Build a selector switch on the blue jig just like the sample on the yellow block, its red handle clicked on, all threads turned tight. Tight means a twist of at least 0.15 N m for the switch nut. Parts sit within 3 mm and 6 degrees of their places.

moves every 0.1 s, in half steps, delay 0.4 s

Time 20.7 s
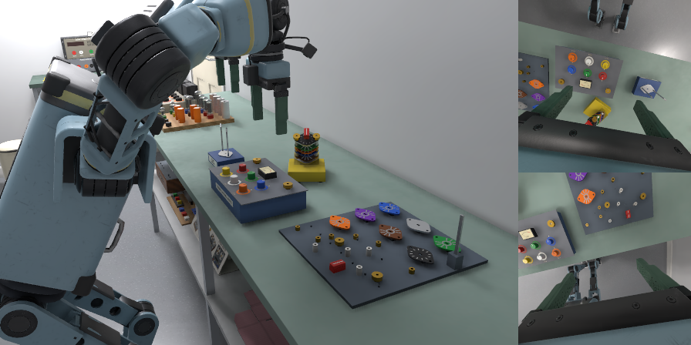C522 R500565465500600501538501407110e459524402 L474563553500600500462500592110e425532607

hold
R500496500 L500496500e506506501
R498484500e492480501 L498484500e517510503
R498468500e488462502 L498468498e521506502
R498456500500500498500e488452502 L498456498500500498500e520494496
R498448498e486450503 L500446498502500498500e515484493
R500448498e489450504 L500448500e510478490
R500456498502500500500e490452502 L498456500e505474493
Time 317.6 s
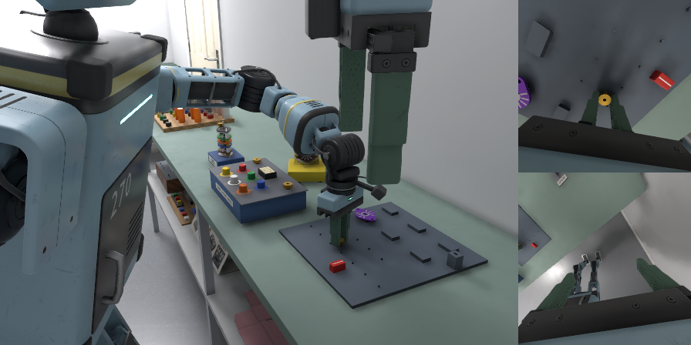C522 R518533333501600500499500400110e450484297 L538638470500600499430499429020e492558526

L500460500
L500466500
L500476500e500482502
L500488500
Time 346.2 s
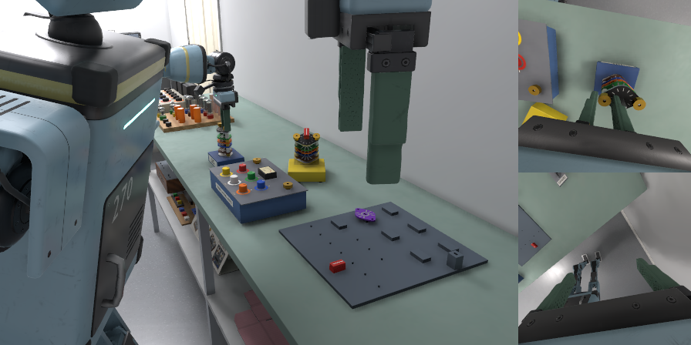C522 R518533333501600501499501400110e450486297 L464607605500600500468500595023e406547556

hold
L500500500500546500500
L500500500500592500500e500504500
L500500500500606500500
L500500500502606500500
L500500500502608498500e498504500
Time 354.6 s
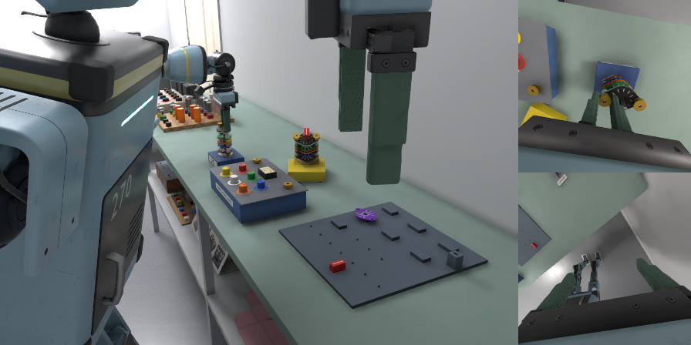C522 R518533333501600500499500400110e450485297 L464608605500600500472500596020e406547556

L502500500500608498500e498502498
L502500500502608498500
L502500500502608498500
L502500500502608498500e498504500
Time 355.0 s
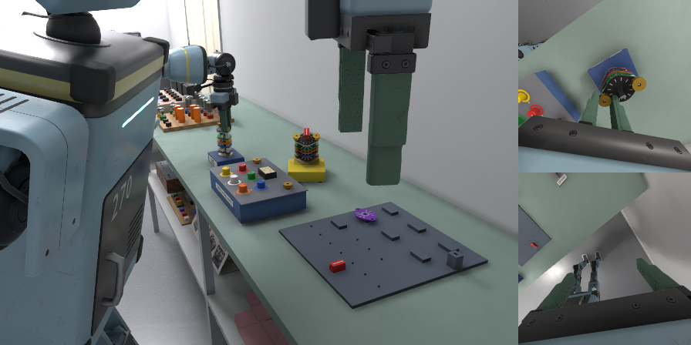C522 R518533333501600500499500400110e450485297 L464608605499600500550500586020e406547556

L502500500502608498500
L502500500502608498500
L502500500500608498500e500502500
L502500500500608498500
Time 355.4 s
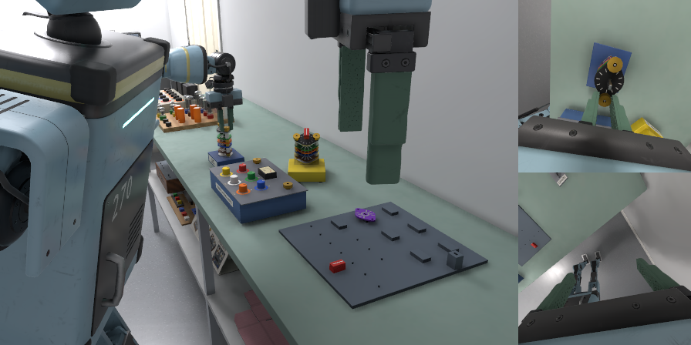C522 R518533333501600500499501400110e450485297 L464608605499600500598501521020e406547556

L502500500500608498500e500504500
L502500500500608498500
L502500500500608498500
L502500500500608498500e498504498
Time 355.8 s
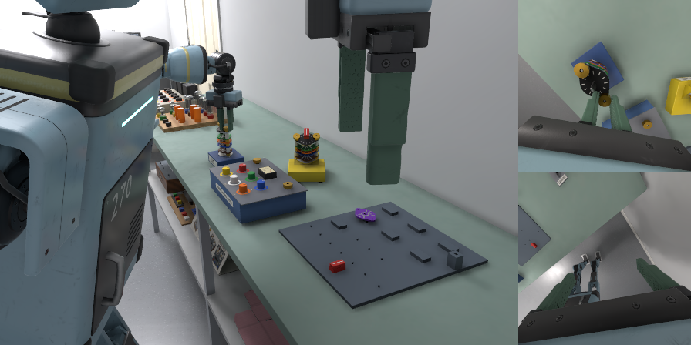C522 R518533333501600500499500400110e450485297 L464608605499600500582500443020e406547556

L502500500500608498500
L502500500500608498500
L502500500500608498500e500502500
L502500500500608498500
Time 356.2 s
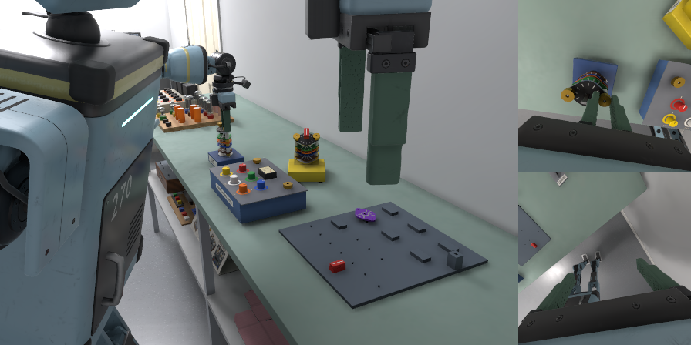C522 R518533333501600500499500400110e450485297 L464608605499600500514500401020e406547556

L502500500500604498500
L502500500500578498500e498504500
L502500500500552498500
L502500500500542498500
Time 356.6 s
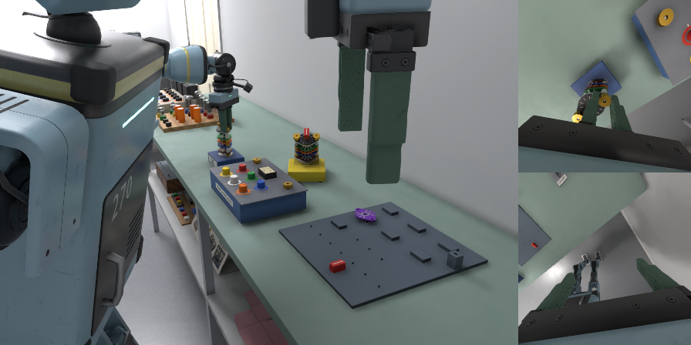C522 R518533333501600500499500400110e450485297 L464608605499600500437499423020e406547556

L502500500500538498500
L502500500500538498500
L502500500500536498500
L502500500500528498500
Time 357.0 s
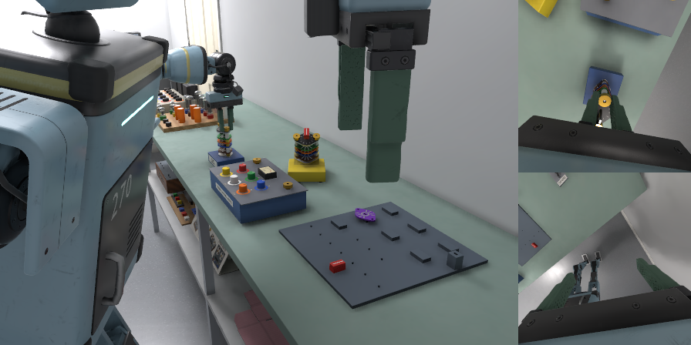C522 R518532333501600500499500400110e450485297 L464608605499600500406499466020e406547556

L502500500500520498500
L502500500502514498500
L502500500502514498500
L502500500500514500500e502508500
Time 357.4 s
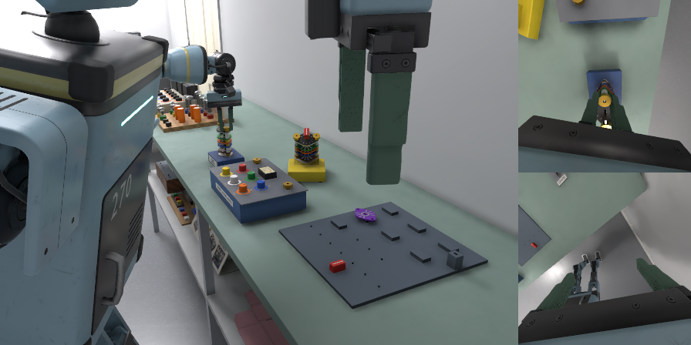C522 R518533333501600500499500400110e450485297 L464608605499600500400499493020e406547556

L502500500500514500500
L502500500500514498500
L502500500500514498500
L500500500500498500500
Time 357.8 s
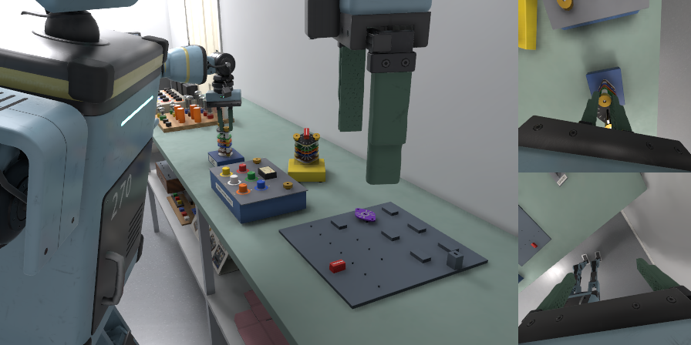C522 R518532333501600500499500400110e450485297 L464608605500600500400500504020e406547556

hold
hold
hold
hold
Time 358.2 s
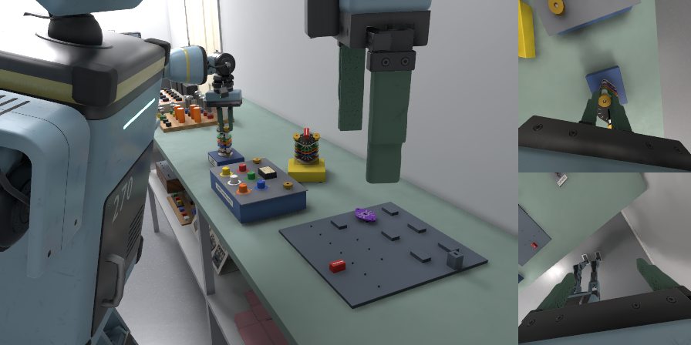C522 R518532333501600501499501400110e450485297 L464608604500600500401500512020e406547556

L500500500500498500510
L500500500500500500506
hold
hold
hold
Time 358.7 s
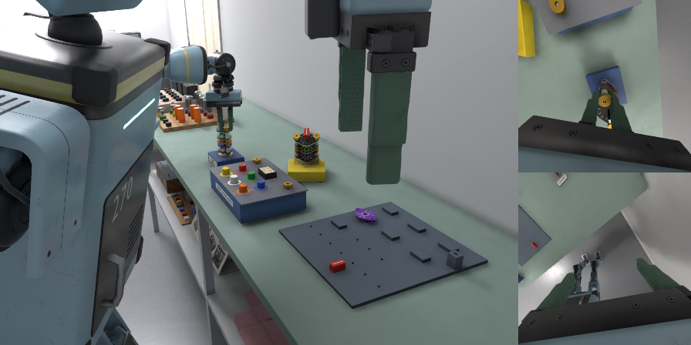C522 R518533333501600500499500400110e450485297 L465608604500600500400500509025e406547556

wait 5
L498484500
L500466498500498500504
L506454487498494500500
L517450472498490498500
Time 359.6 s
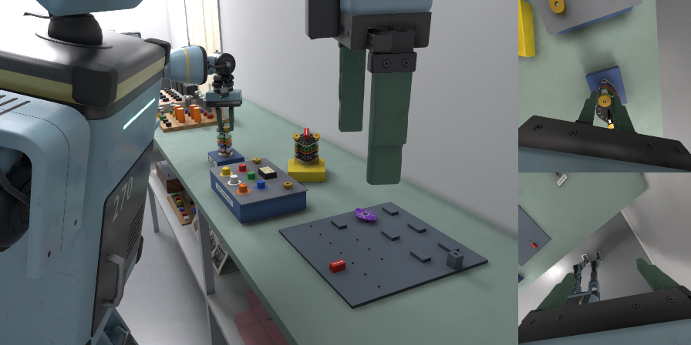C522 R518533333501600500499500400110e450485297 L464608605500600500400500510026e406547556

L537472447495480497500e500504500
L553496421493470495500e500510500
L561508412491466496500e504506501
L561508410491466496500e504502501
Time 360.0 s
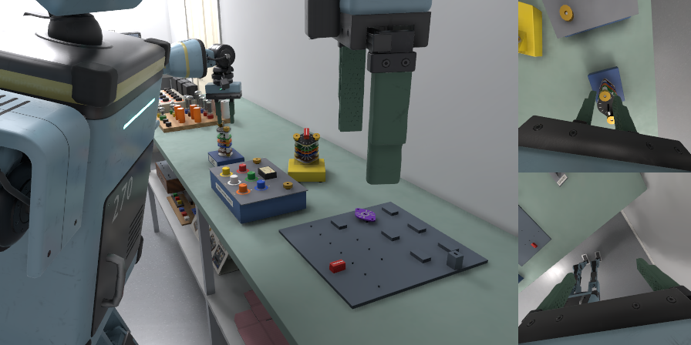C522 R518533333501600500499500400110e450485297 L466599602500600499400500505030e405546555

L559510410491464496500e509504503
L559508410491464494500
L561508410491464494500
L561508412491464496500
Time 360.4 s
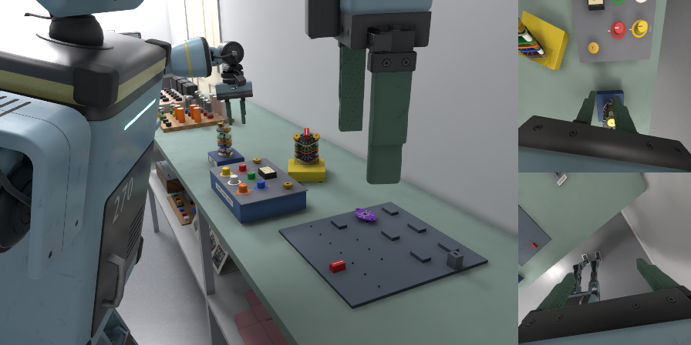C522 R518532333501600500499501400110e450486297 L478599583504600495402503481030e406547556

L561508412491466496500
L561508412491466494500
L559508412491464494500e540506507
L559508412493464493500
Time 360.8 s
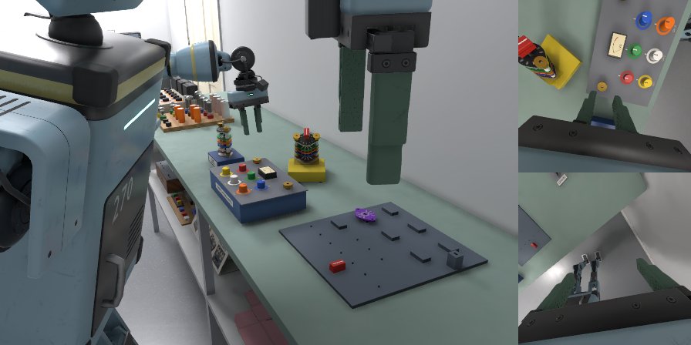C522 R518533333501600500499500400110e450486297 L492601563511599491411505455030e410547557

L562508414493464493500
L559510412491464496500
L559508412491464496500
L557506412493464493500
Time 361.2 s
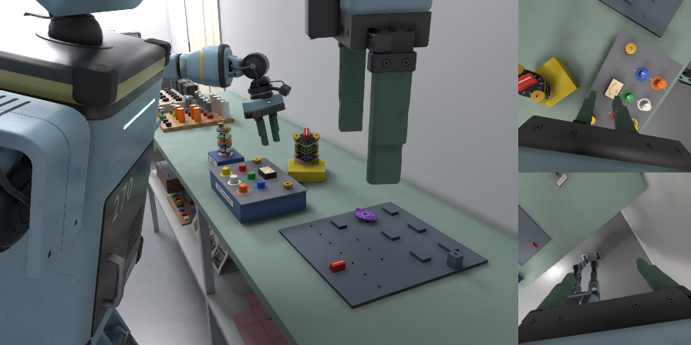C522 R518532333501600500499500400110e450485297 L505603543518598489427506432030e419548558

L553506411493464493500
L546508408493464493500
L542508407495464493500
L538508408497464492500
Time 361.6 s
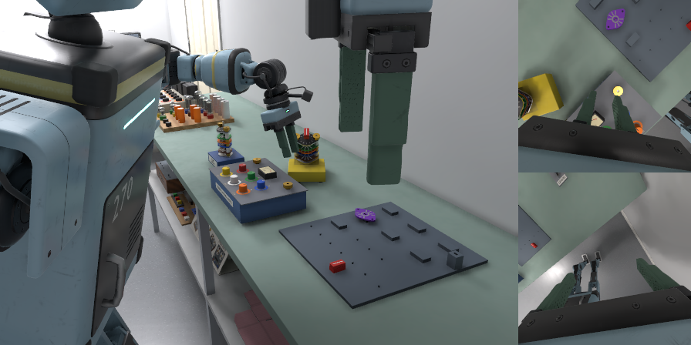C522 R518533333501600500499500400110e450485297 L518605523525596489448504415030e433547558

L532508407497464492500e587500476
L528508406496464491500e592498467
L523506404498464490500
L517508403499464492500
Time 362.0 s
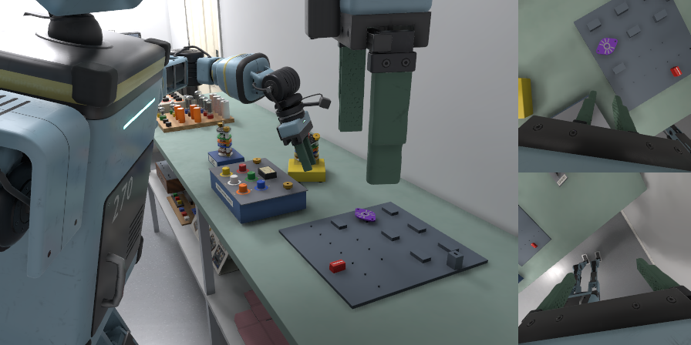C522 R518533333501600500499500400110e450485297 L527607503533594493473503404030e451548555

L511508403501462492500
L508508401500462490500
L506508401500464490500e600512411
L507512405501466492500e592512402
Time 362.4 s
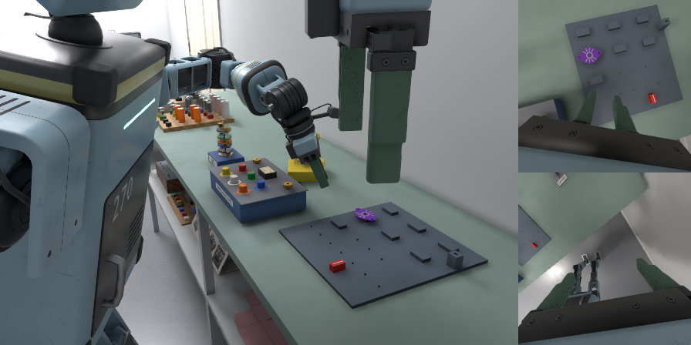C522 R518533333501600500499500400110e450485297 L532608481540592502500502400030e472549546

L506528409501466492500e579526398
L504550420501470492500
L504566444499480494500
L503574471500490498500
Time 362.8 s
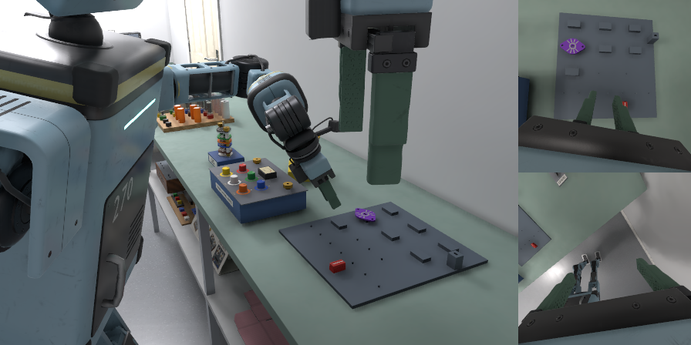C522 R518533333501600500499500400110e450486297 L534610459544589514527502404030e494552526

L500562490
L500542498
L500520500
hold
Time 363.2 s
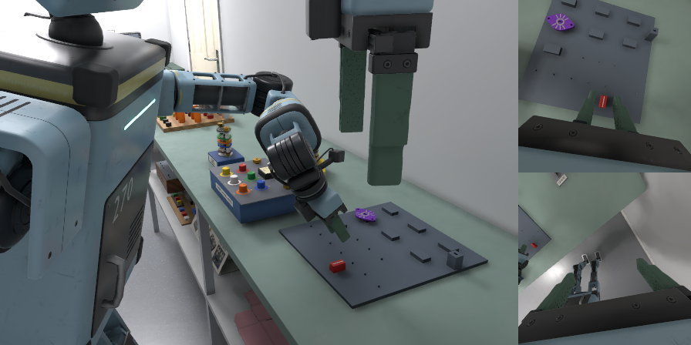C522 R518533333501600500499500400110e450486297 L535624447545587522542501409030e502562510

hold
hold
L498510500
L498520500
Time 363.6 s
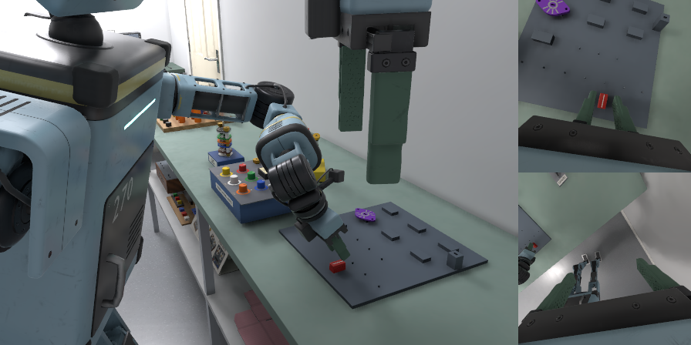C522 R518533333501600500499500400110e450486297 L535629446545587521542500409030e502566509

L498528498500500498500e499510496
L500532498e499510494
L500528498
L500520500498500500500
L500510500
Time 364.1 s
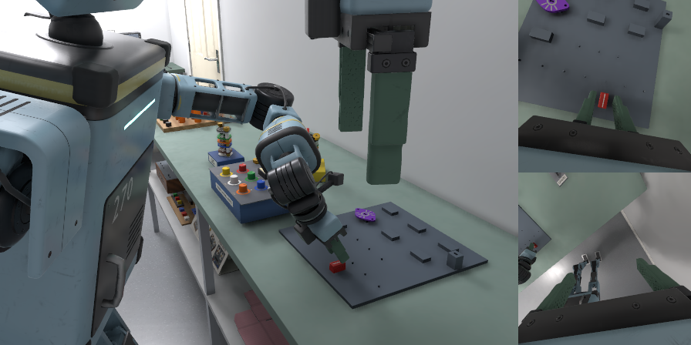C522 R518533333501600500499500400110e450486297 L534632446545587521542500409030e502567509

L500504500
hold
L500500500500500500478
hold
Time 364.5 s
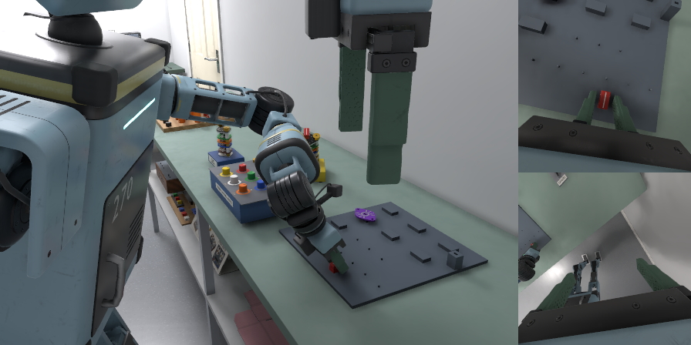C522 R518533333501600500499501400110e450486297 L534638446545587521542499409030e501569508

hold
hold
L500498500
L500488500
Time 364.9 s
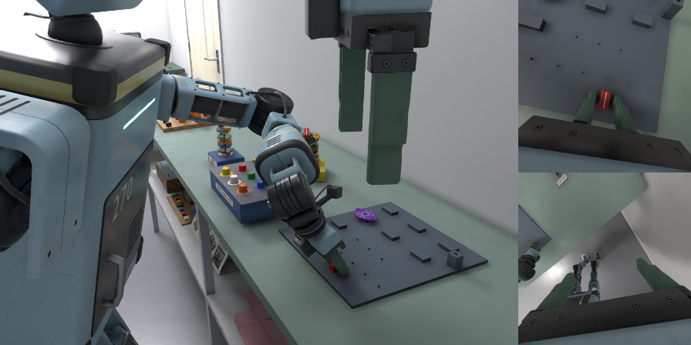C522 R518533333501600500499500400110e450485297 L534638446545587521542499409017e501570508

L500478500
L500468500
L498462500
L500466500
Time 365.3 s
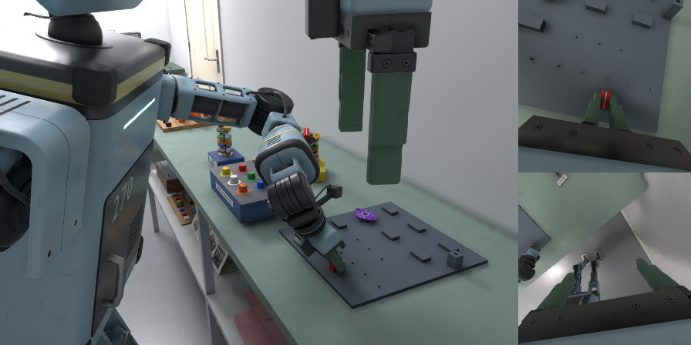C522 R518533333501600500499500400110e450486297 L534637446546587521542499409015e501569508

L500476500
L500488500
L500496502
hold
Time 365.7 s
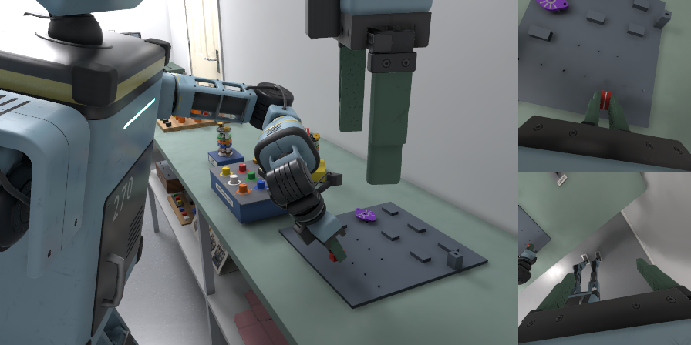C522 R518533333501600500499500400110e450485297 L534630446545587520542499409015e502566509

L500500500
L500498500
L500484500
L500464502
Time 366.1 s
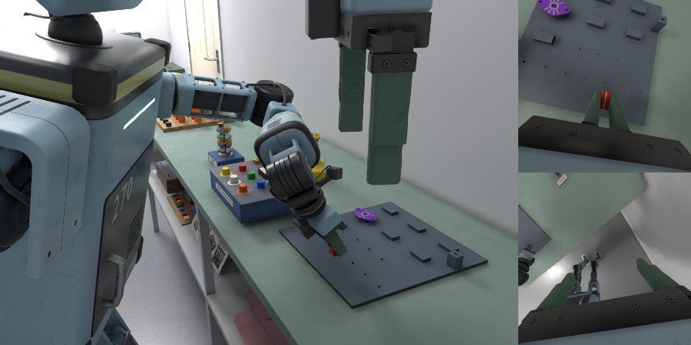C522 R518533333501600500499500400110e450485297 L534628446545587521542499409015e502565510

L501442514e501462516
L501428530
L503436560
L504454587
L504474601
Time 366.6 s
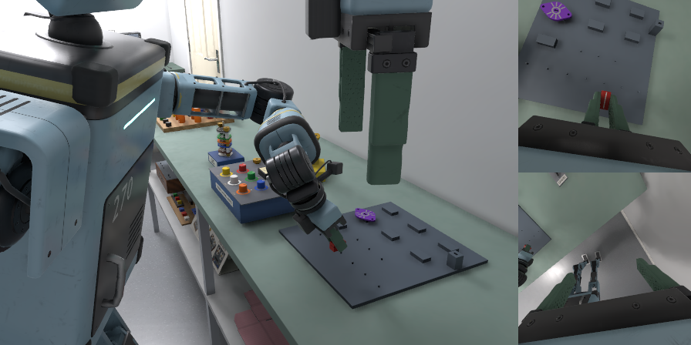C522 R518533333501600500499500400110e450486297 L534622447545587520542499409015e502560512

L505488605e431480582
L507494606e426482576
L507494606e421486569
L503494607e416490564
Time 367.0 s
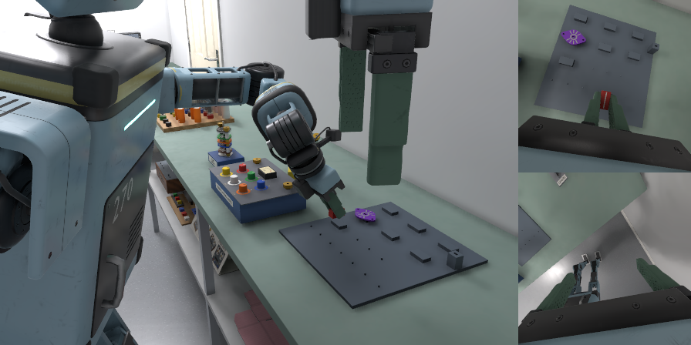C522 R518533333501600501499501400110e450486297 L535610461546587520542499409015e493554528

L503492605e417490556
L497496604e415492548
L491492605
L484490604
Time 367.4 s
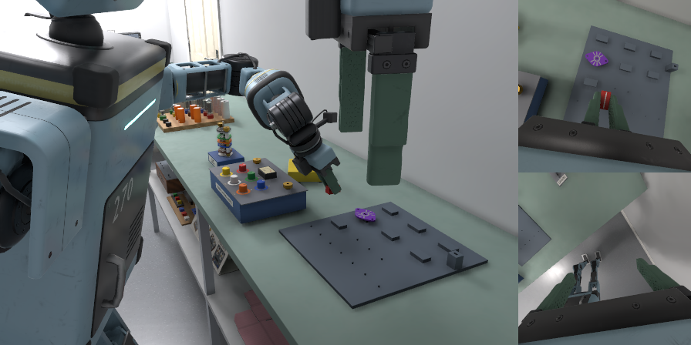C522 R518533333501600501499501400110e450485297 L537608485545587521542499409015e475550544

L476496604
L470494601
L461492599
L454492596502502500500
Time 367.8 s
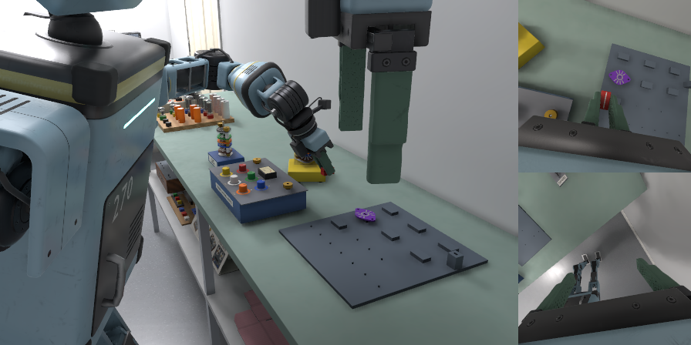C522 R518532333501600501499501400110e450485297 L535607509545587521542499409015e456549554

L450492592
L443494588500500500500e405502501
L436494585e403502493
L431494580e406498487
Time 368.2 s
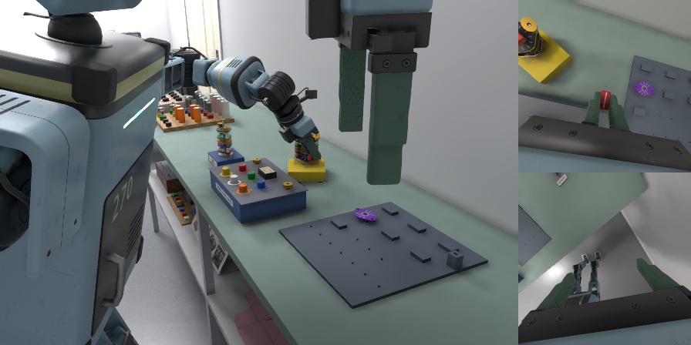C522 R518533333501600501499501400110e450485297 L528605531546587521542500409015e434547558

L426492576e409496482
L426492574e413498477
L426492574e418496474
L424496573e428498472
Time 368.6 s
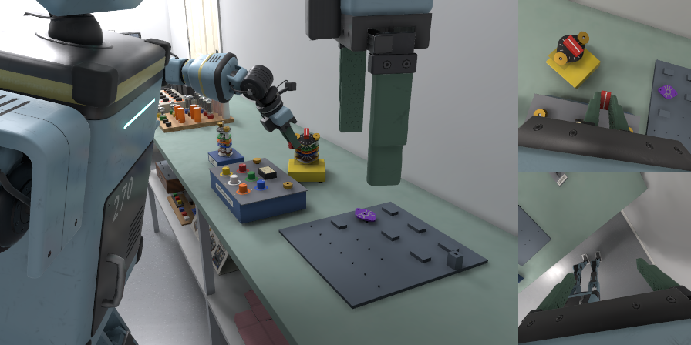C522 R518533333501600501499501400110e450486297 L515604551546586521542500409015e413547557

L424492573e434498471
L424494573e444498472
L424494575500502500500e450500472
L424494575e457504473
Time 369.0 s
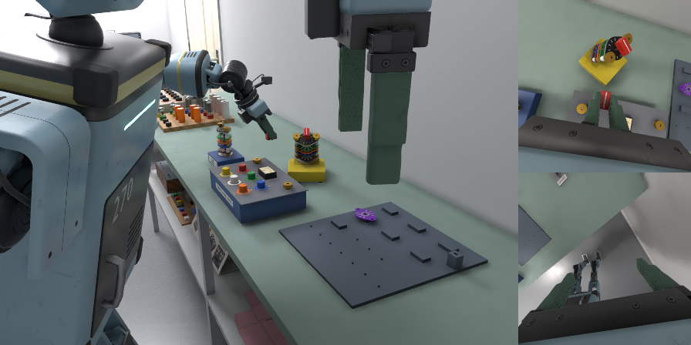C522 R518533333501600501499501400110e450486297 L498602568546587521542500409015e395547552

L424492573e463506476
L424494573e472508481
L426494572e479508486
L431494567e488510490
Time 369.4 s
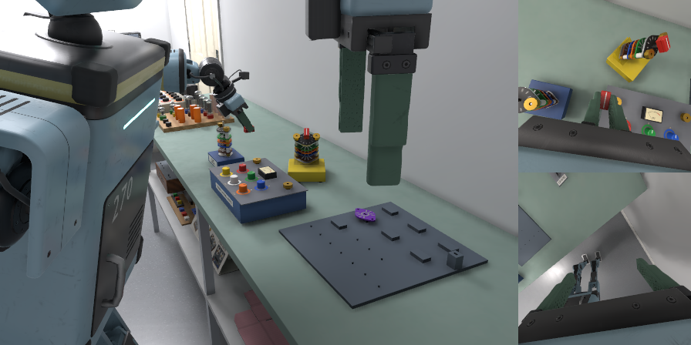C522 R518533333501600501499501400110e450485297 L481600584546587520541500409015e383547546

L438496560
L457500542
L474502527
L488504512
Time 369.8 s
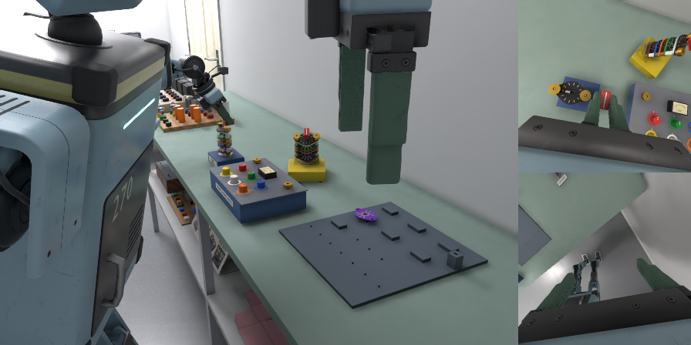C522 R518533333501600501499501400110e450486297 L465599600546587520541500409015e379549542

hold
L500500500
hold
hold
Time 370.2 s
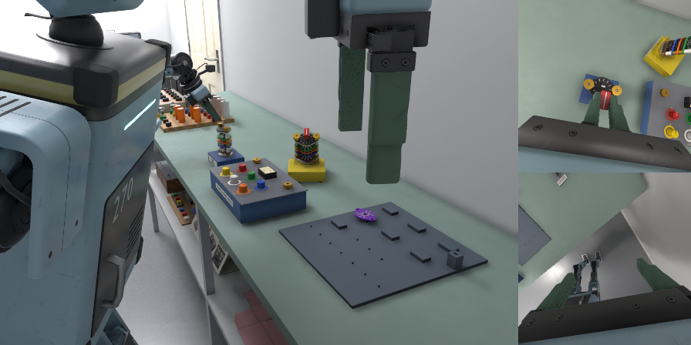C522 R518533333501600501499501400110e450486297 L456599609546587520541500409015e378550542

L505500503
L509500504
L511502504500502500500
L509502504
L509500504
L509500504
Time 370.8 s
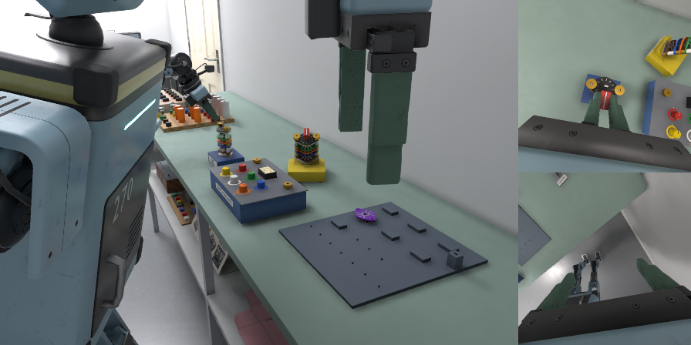C522 R518533333501600500499500400110e450486297 L457599609545587520541500409015e379550543

L509500504
L509500504
L511500504
L511500504500502500500
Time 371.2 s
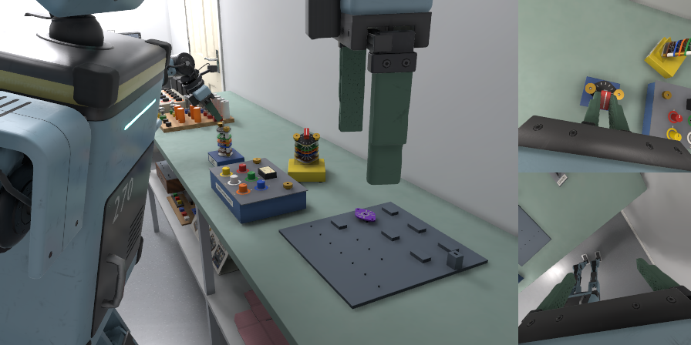C522 R518533333501600500499500400110e450486297 L459599610546587520540500408015e381550544

L509502504
L507504503
L504508501
L502510500
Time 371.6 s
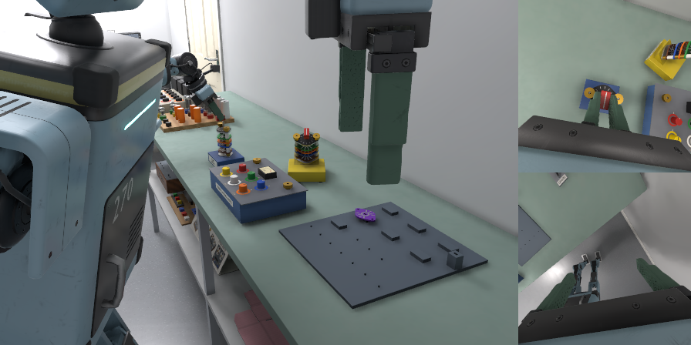C522 R518533333501600500499500400110e450486297 L461599611546587520540500408015e383549545

L500510500
L500510500
L500510500
L500510500
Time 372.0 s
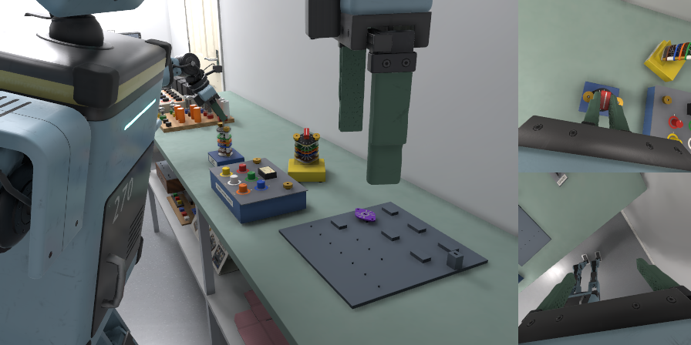C522 R518533333501600500499500400110e450486297 L462601612546587520539500408015e384550546

hold
L500500500500500500500
hold
hold
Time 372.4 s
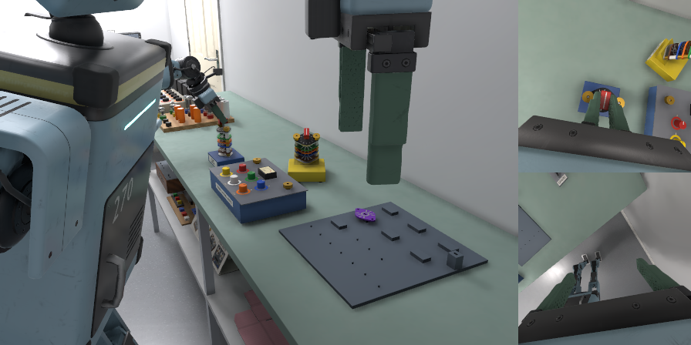C522 R518533333501600500499500400110e450486297 L462603612546587520539500408015e384550546

hold
hold
hold
Re498488502 L500506500
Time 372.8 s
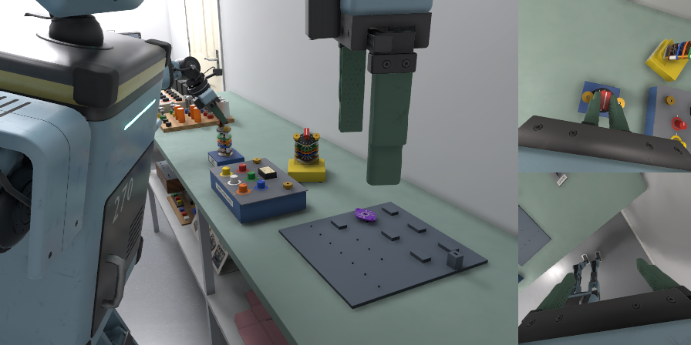C522 R518533333501600500499500400110e450486297 L462603612546587520539500408015e384550546

L500512500
L500520502
L500526502
L500530502
L500536502
hold
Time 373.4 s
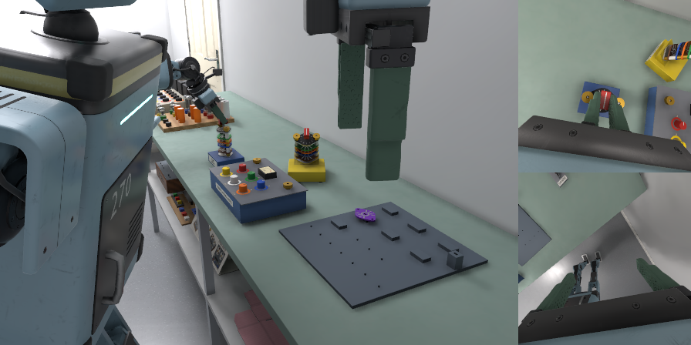C522 R518532333501600501499501400110e450484298 L462603612547586520539500408015e383550546

hold
hold
L500526502
L500518502
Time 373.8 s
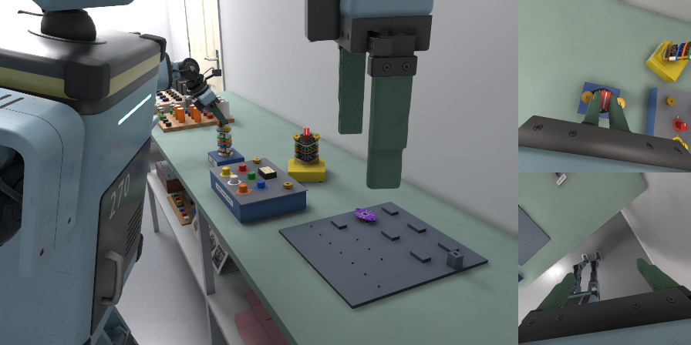C522 R518533332501600501499501400110e450484298 L462603612548585521540500408015e383550546

L498510500
L498504500498500502510
L500504500498500502509
L500502502
hold
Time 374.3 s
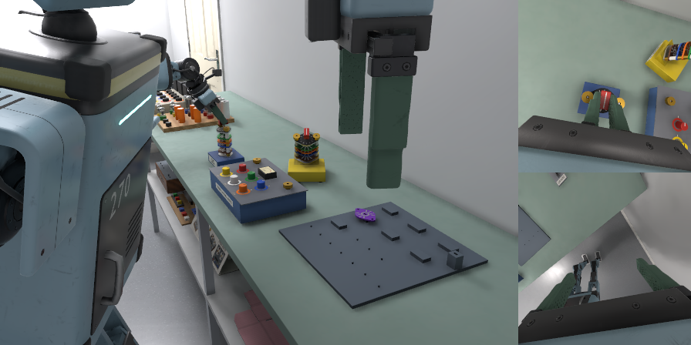C522 R518533333501600501499501400110e450484298 L462603612547586520539500408015e383549546

hold
hold
hold
L500484500
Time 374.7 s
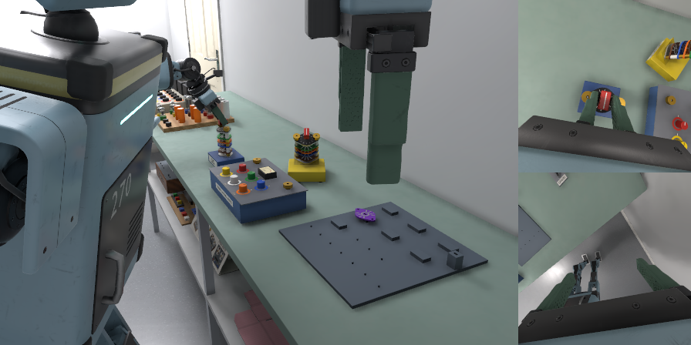C522 R518532333501600500499500400110e450484297 L462603612546587519539500408024e384549546

L498464498500500500536
L491442496e489490494
L484426493e484488489
L476420490
